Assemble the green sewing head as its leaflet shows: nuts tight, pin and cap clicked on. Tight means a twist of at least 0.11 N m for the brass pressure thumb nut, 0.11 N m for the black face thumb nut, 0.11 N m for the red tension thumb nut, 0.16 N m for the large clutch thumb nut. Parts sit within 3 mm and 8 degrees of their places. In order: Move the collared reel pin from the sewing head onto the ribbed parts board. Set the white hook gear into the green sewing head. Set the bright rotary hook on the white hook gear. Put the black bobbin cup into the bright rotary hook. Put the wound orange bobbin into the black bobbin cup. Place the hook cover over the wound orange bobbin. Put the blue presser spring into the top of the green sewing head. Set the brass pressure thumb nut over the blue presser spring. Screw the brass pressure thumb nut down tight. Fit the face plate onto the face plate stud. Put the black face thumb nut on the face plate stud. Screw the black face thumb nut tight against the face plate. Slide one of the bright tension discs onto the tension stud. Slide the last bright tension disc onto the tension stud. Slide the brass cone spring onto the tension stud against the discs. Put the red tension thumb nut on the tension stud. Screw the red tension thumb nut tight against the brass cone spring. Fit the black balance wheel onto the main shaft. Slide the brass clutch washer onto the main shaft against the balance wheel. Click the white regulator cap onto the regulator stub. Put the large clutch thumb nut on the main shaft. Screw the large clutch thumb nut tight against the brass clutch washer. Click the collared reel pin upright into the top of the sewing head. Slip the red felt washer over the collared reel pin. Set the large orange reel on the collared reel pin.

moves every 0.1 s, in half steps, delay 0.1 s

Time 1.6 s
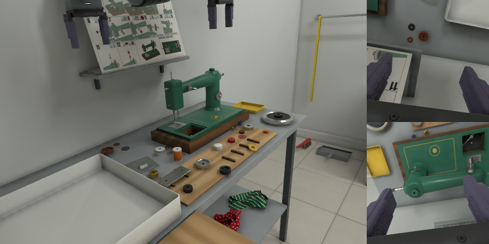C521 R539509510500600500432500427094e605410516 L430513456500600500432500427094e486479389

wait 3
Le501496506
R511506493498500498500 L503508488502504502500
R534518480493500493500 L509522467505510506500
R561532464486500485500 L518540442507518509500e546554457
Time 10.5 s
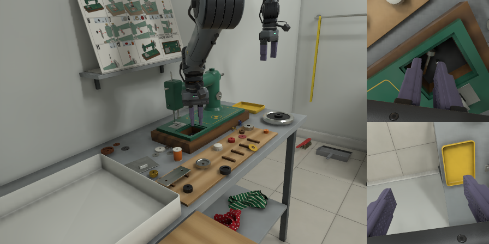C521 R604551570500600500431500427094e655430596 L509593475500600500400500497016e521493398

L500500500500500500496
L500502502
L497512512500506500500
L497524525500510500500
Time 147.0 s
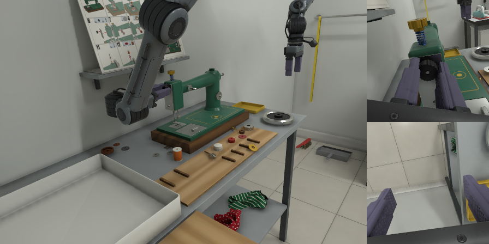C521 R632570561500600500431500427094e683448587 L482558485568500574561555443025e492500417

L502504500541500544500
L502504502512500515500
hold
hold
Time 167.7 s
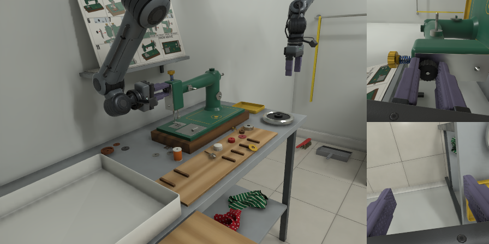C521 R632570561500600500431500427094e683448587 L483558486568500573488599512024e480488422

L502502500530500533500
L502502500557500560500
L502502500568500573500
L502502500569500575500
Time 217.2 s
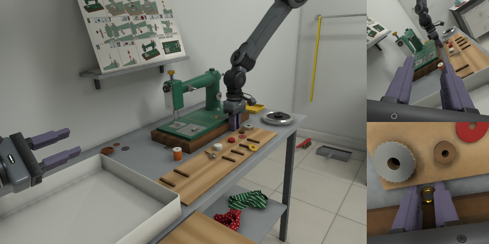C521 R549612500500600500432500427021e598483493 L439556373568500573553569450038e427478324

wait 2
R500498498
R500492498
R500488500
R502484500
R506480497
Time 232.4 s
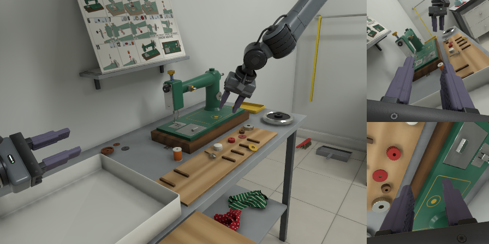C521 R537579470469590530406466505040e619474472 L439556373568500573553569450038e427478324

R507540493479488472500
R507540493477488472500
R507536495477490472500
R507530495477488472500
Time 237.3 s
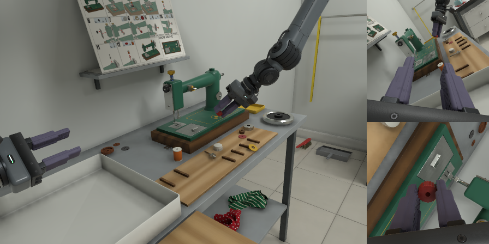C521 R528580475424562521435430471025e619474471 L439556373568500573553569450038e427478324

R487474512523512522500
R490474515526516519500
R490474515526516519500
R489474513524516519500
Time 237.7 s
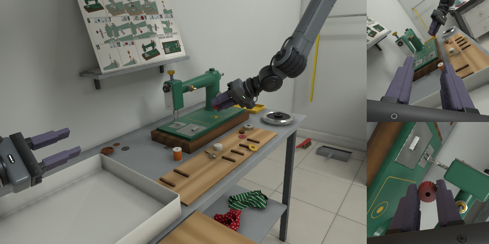C521 R526574477419543539443426463025e617478460 L439556373568500573553569450038e427478324

R489472513526518519500
R491472513526518519500
R491474511526518519500
R491476513526518517500
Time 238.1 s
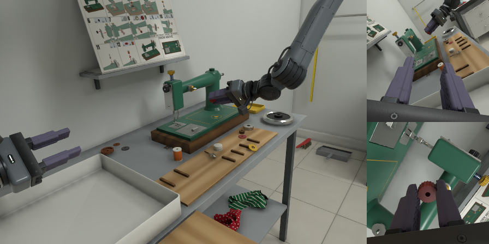C521 R524569480419524554448426456025e612483451 L439556373568500573553569450038e427478324

R491478513524518517500
R491482513522518518500
R484486516515510510500
R474488521
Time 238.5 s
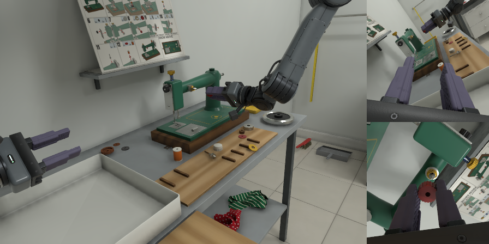C521 R521564483426501568452429449025e599490438 L439556373568500573553569450038e427478324

R484492520
hold
hold
hold
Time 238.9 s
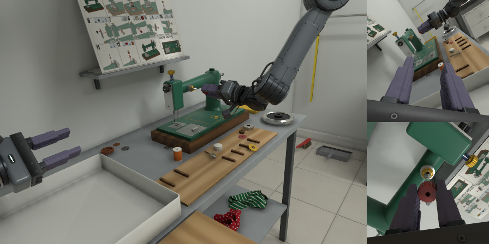C521 R518562486426500568452429448025e600490440 L439556373568500573553569450038e427478324

R484500516500502500500
R469500530
R465500532e489512525
R475500525e491510523
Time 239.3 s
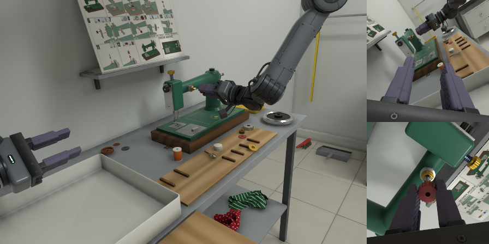C521 R514562490427500568452429448025e597492443 L439556373568500573553569450038e427478324

R482500518
R485500514
R493500507
R498500502
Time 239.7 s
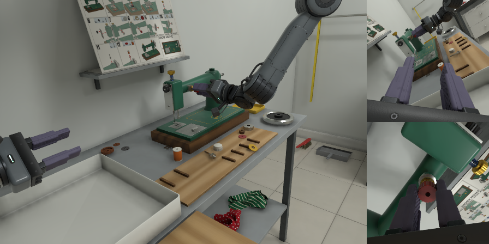C521 R510562494427500568452429448025e596493445 L439556373568500573553569450038e427478324

hold
hold
R498500500471500525500
R498500502442500553500
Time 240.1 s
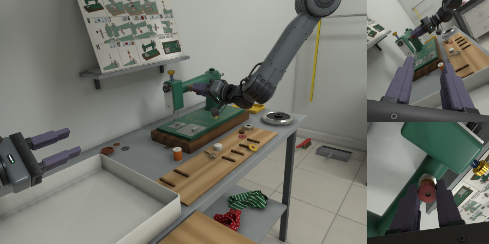C521 R510562494427500568454426451025e596493445 L439556373568500573553569450038e427478324

R498502500435500562500
R498502500435502562500
R496502502433500562500e500496480
R496502502433500562500
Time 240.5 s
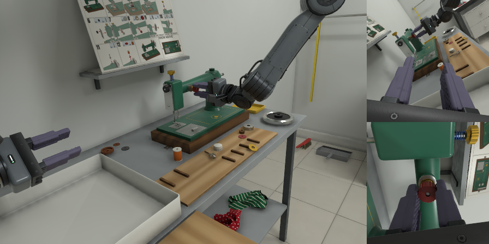C521 R510562494427500568502400502025e597492439 L439556373568500573553569450038e427478324

R498502500432500560500
R498502500434500560500
R498502500435500562500
R498502498438500557500
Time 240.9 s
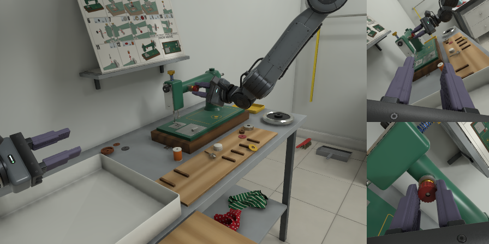C521 R510562494427500568541420544025e596491434 L439556373568500573553569450038e427478324

R500502498462500535500
R500502498485500512500
hold
hold
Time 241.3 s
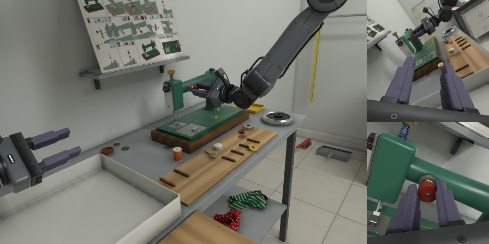C521 R510562494427500568556443560025e595490430 L439556373568500573553569450038e427478324

R500502498500500498510
R500502498500500498509
hold
hold
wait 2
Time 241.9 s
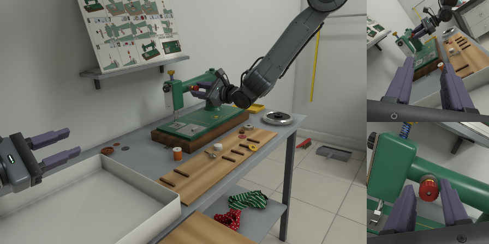C521 R510563494427501568556443560034e595490430 L439556373568500573553569450038e427478324

R500500502506500495500
R498500500533500470500
R498500500560500443500
R500500500573500433500
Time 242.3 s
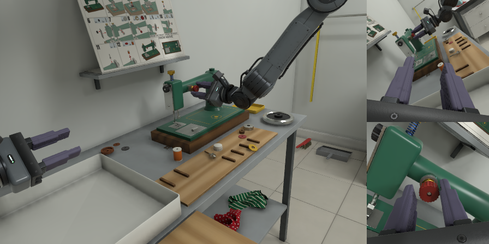C521 R509563494427501568540419544034e596491432 L439556373568500573553569450038e427478324

R500500500575500431500
R500500500574500429500
R500500500573500431500
R500500502575500431500
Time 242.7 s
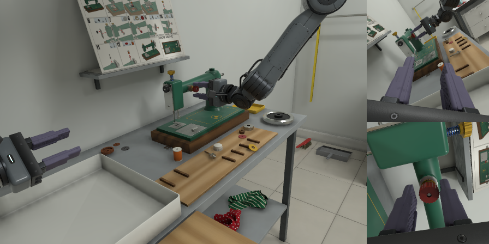C521 R510563494427500568490401489034e596492438 L439556373568500573553569450038e427478324

R500500500575500431500
R500498500575500431500e498508534
R500500500574500429500
R500500502574500429500
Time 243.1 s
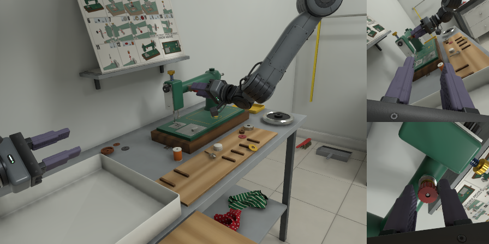C521 R510563494427500568445441441034e596494445 L439556373568500573553569450038e427478324

R500500500573500431500
R500500500573500431500
R500500500575500431500
R498500500575500431500
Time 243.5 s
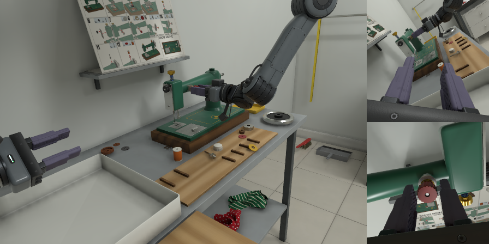C521 R510562494427500568433515428034e595495450 L439556373568500573553569450038e427478324

R500500500575500431500e485508526
R500500500575500431500e490504515
R500500500575500431500
R500500498575500431500e500502500
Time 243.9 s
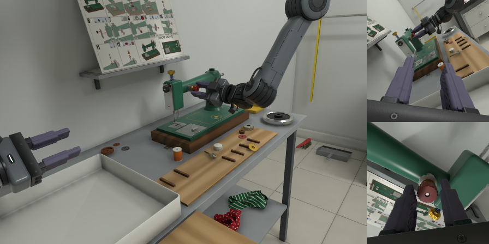C521 R510563494427500568459580457034e593496454 L439556373568500573553569450038e427478324

R500500500574500429500e503500494
R500500500574502429500
R500500500575500431500e500500502
R498500500575500431500e504500498
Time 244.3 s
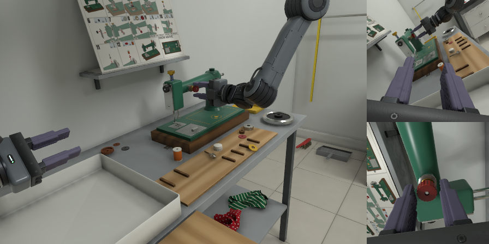C521 R509563494427500568510599511034e593496454 L439556373568500573553569450038e427478324

R500500500575500431500e502500498
R500500500575500431500e500498500
R502500500574500429500e500498500
R500500500574500429500
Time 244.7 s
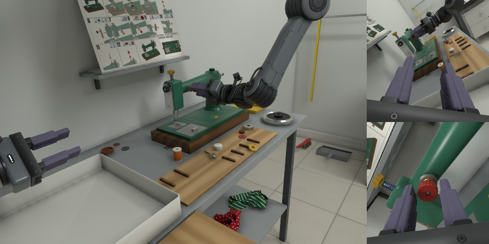C521 R510563494427500568555559559034e593495454 L439556373568500573553569450038e427478324

R500500500569500436500e502500500
R498500500544500461500
R500500498
R500500500502500498500
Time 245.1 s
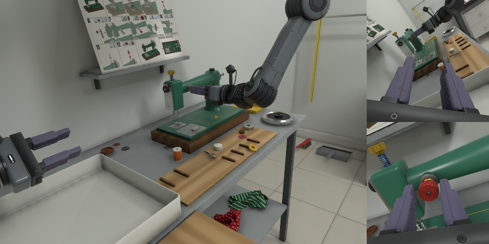C521 R509563494427500568567518572034e593496454 L439556373568500573553569450038e427478324

R500500502500500500494
hold
hold
hold
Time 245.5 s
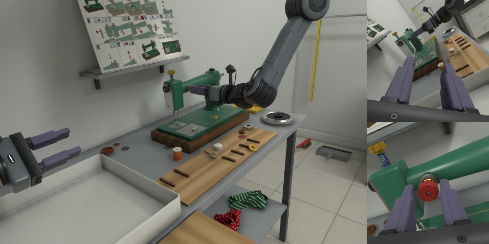C521 R509563494427500568567518572029e593496454 L439556373568500573553569450038e427478324

R500500500500500500494
hold
R500498498500500500494
hold
R500498498494500505500
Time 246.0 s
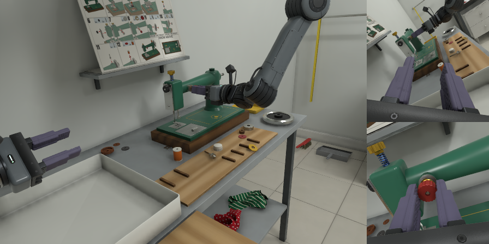C521 R510563494427500568567518572025e593496454 L439556373568500573553569450038e427478324

R500498498469500530500
R500498498440500557500
R500500498427500569500
R500500498426500571500
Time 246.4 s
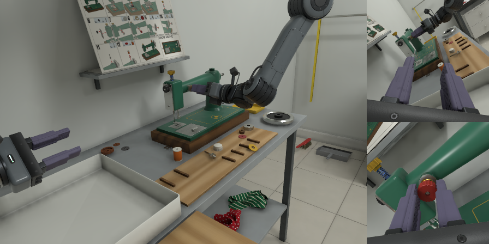C521 R509563494427500568552564556025e595495451 L439556373568500573553569450038e427478324

R500500498426500571500
R500500500426500571500
R500500500425500569500
R500500500425500569500
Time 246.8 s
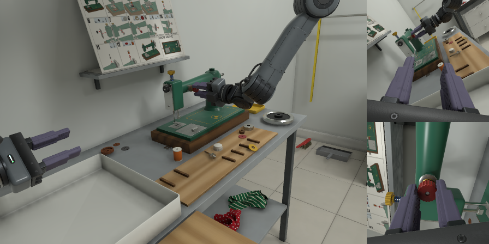C521 R509562494427500568512598513025e596494446 L439556373568500573553569450038e427478324

R500502500425500569500
R500502500425500569500
R500502500425500569500
R500502500425500569500
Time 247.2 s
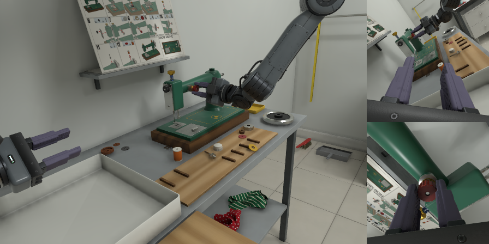C521 R509562494427499568456577453025e596492438 L439556373568500573553569450038e427478324

R500504500425500569500
R500504500423500569500
R500504498423500569500
R500504498425500569500
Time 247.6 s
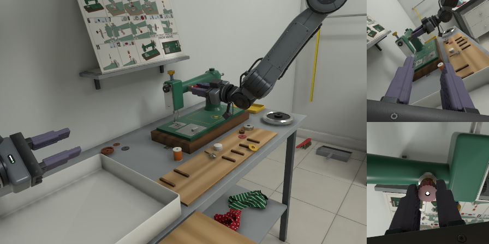C521 R510562494427499569432508427025e595491431 L439556373568500573553569450038e427478324

R500504498425500567500
R500504498423500567500
R498504498423498569500
R498504496425500569500
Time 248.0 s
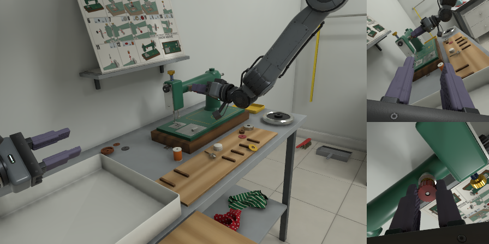C521 R510562494427500569448436444025e593490425 L439556373568500573553569450038e427478324

R498504496425500569500
R498504496423498569500
R498502496423498569500
R498502496425500569500
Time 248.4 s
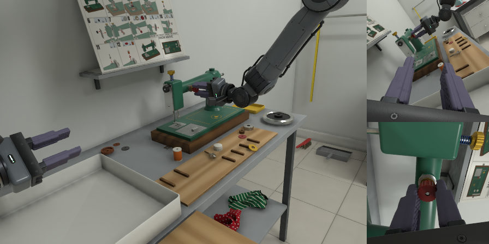C521 R510562495427500568494400494025e589489420 L439556373568500573553569450038e427478324

R498502496426500571500
R498502496426500571500
R498500496425500569500
R498500496431500564500
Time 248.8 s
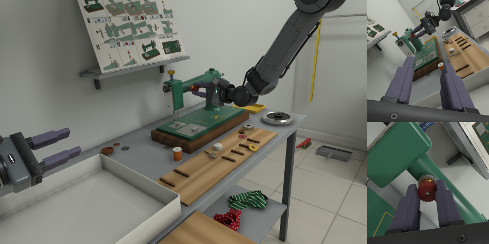C521 R510563495427501568544424547025e583490416 L439556373568500573553569450038e427478324

R498500496458500541500
R498500496485500514500
hold
hold
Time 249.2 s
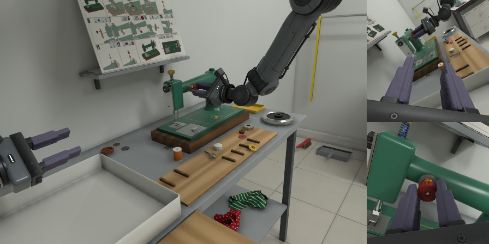C521 R510563494427501568556443560025e581490415 L439556373568500573553569450038e427478324

R498500496502498500510
R498500496502498500509
R498500496500500500500
hold
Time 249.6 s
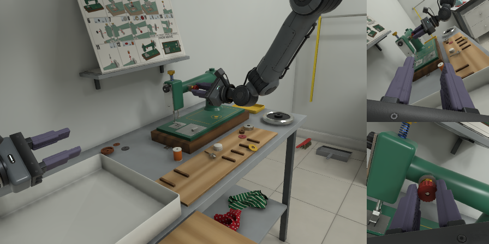C521 R510563494427500568556443560025e581490415 L439556373568500573553569450038e427478324

hold
hold
R500500502507500495500
R500500502533500470500
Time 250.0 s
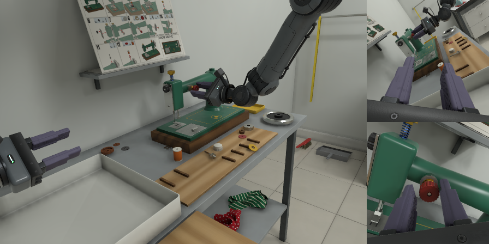C521 R509563494427500568555441559034e581490415 L439556373568500573553569450038e427478324

R500500500560500443500
R502500500573500431500
R500500500574500429500e530498519
R498500500574500429500
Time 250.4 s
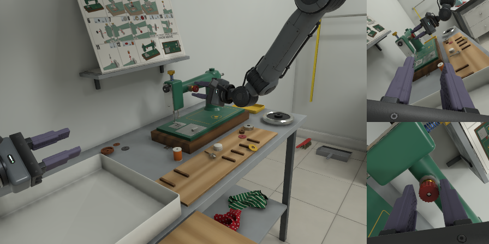C521 R509563494427500568516403517034e586489418 L439556373568500573553569450038e427478324

R500500500573500431500
R502500500573500431500
R500500500575500431500
R500500500575500431500
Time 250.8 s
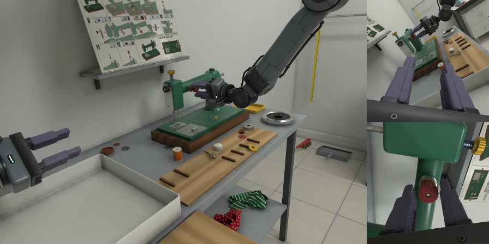C521 R509563494427500568470410469034e590489421 L439556373568500573553569450038e427478324

R500500500573500431500
R500500500572500429500
R500500500574500429500
R500500500575500431500
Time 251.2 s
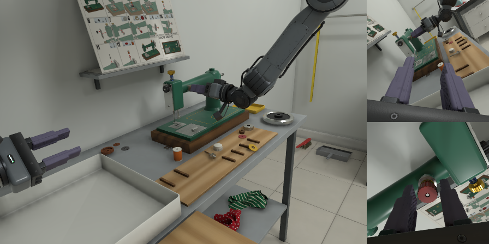C521 R509563494427500568434476429034e594490428 L439556373568500573553569450038e427478324

R500500500575500431500
R498500502575500431500
R500500500575500431500
R500500500575500431500
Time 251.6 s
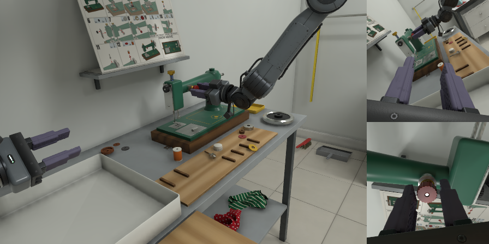C521 R509563494427500568442552438034e596491434 L439556373568500573553569450038e427478324

R500500500573502431500
R498500500573502431500
R498500500575500431500
R500500500575500431500
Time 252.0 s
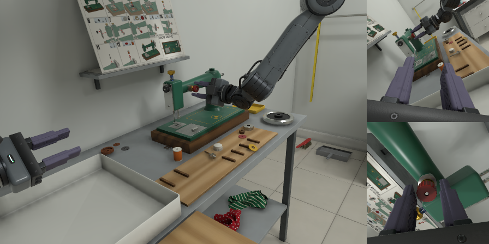C521 R509563494427500568477594476034e596492439 L439556373568500573553569450038e427478324

R500500500575500431500
R500500500572500429500
R500500500574500429500
R500500500575500431500
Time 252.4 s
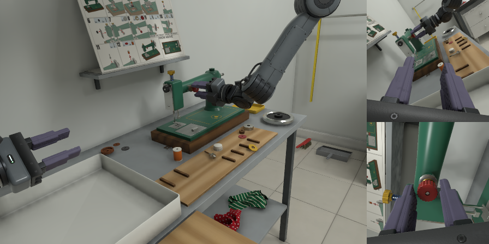C521 R509563494427500568536585538034e596494447 L439556373568500573553569450038e427478324

R500500500575500431500
R500500500575500431500
R500500500569500436500
R498500500542500461500
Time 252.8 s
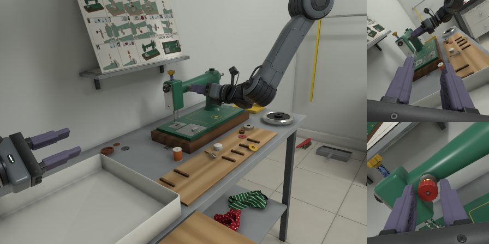C521 R509562494427500568566526571034e594495452 L439556373568500573553569450038e427478324

hold
R500500500502500498500
R500500500500500500494
hold
hold
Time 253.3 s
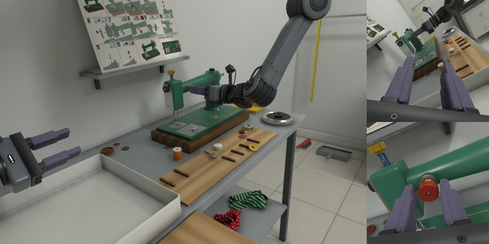C521 R509563494427500568567518572034e594495453 L439556373568500573553569450038e427478324

R500500500500500500494
hold
R500500498500500500494
hold
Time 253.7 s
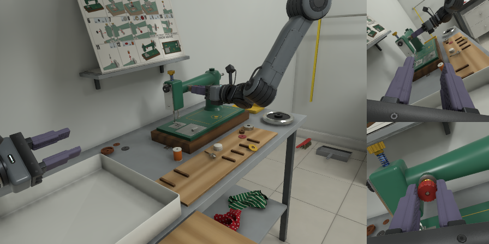C521 R510563494427500568567517572025e594495453 L439556373568500573553569450038e427478324

hold
R500500498494500505500
R498500498467500530500
R498500498440500557500
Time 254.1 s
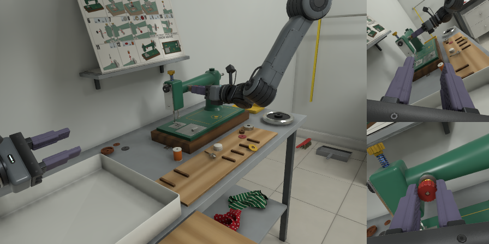C521 R509563494427500568566524571025e594495453 L439556373568500573553569450038e427478324

R500500498427500569500
R500500498425500569500
R500500500425500569500
R500500500426500571500
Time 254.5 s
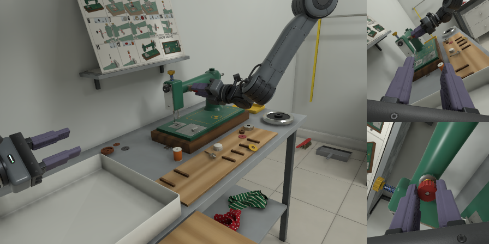C521 R509563494427500568531589533025e596494446 L439556373568500573553569450038e427478324

R500500500425500569500
R500500500425500569500
R500502500425500569500
R500502500425500569500
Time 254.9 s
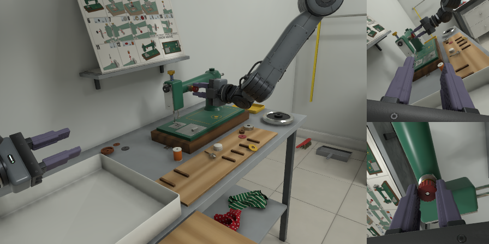C521 R509562494427500568479595478025e596492440 L439556373568500573553569450038e427478324

R500502500425500569500e497496476
R500502500425500569500
R500504500425500569500
R500504500425500569500
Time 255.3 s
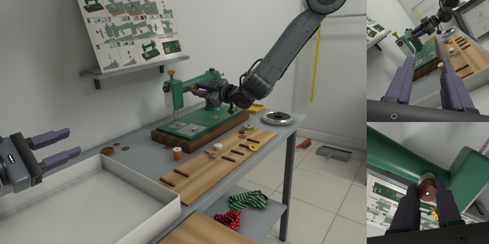C521 R509562494427499568443554439025e596491436 L439556373568500573553569450038e427478324

R500504500425500569500
R500504498423500567500
R498504498423500567500
R498504498425500569500
